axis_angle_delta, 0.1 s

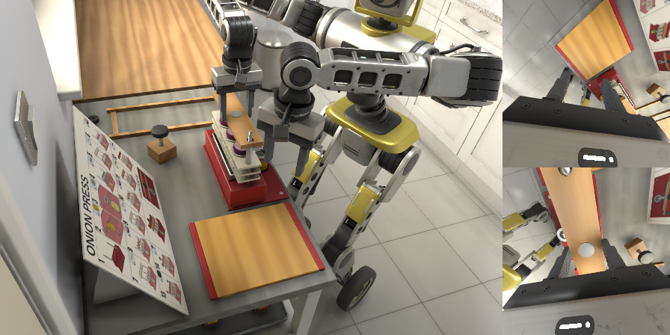R 409 -127 204, 3 6 -100, 92 -39 0, 55. L 509 123 271, 0 0 -100, 28 -96 0, 57. Base. Camera 990 495 801, -54 -51 -67, -73 68 6

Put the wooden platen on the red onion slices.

right position: -0.1 0.0 -1.1; rotation: -0.53 0.72 0.45 1.1; gripper: 5.0
left position: 0.0 0.0 0.0
base: 0.0 0.0 0.0
